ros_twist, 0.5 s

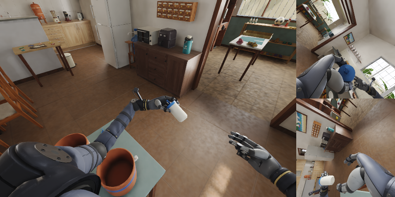R 499 -112 380, 18 98 -1, 85 -16 -50, 70, tips 15 4 125, 24 89 125, 6 90 125, -10 40 66, -21 39 60. L 547 154 377, -30 -93 19, -95 29 -7, 45, tips 15 -15 124, 24 -73 125, 6 -75 125, -10 -42 56, -22 -42 51. Base. Head 31 41. Camera 123 44 800, 64 39 -66, 52 -86 0

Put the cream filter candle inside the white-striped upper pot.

right_twist: {linear: {x: 0.000, y: 0.000, z: 0.000}, angular: {x: 0.00, y: 0.00, z: 0.00}}
right_gripper: {position: 0.070}
right_thumb: {thumb_x: 0.000, thumb_y: 0.000, thumb_z: 0.000}
right_index: {index_x: 0.000, index_y: 0.000, index_z: 0.000}
right_middle: {middle_x: 0.000, middle_y: 0.000, middle_z: 0.000}
right_ring: {ring_x: 0.000, ring_y: 0.000, ring_z: 0.000}
right_little: {little_x: 0.000, little_y: 0.000, little_z: 0.000}
left_twist: {linear: {x: -0.019, y: -0.165, z: 0.005}, angular: {x: -0.60, y: 0.26, z: 0.15}}
left_gripper: {position: 0.030}
left_thumb: {thumb_x: 0.000, thumb_y: 0.000, thumb_z: 0.000}
left_index: {index_x: 0.000, index_y: 0.000, index_z: 0.000}
left_middle: {middle_x: 0.000, middle_y: 0.000, middle_z: 0.000}
left_ring: {ring_x: 0.000, ring_y: 0.000, ring_z: 0.000}
left_little: {little_x: 0.000, little_y: 0.000, little_z: 0.000}
cmd_vel: {linear: {x: 0.000, y: 0.000}, angular: {z: 0.000}}
head: {pan: 0.00, tilt: 0.00}
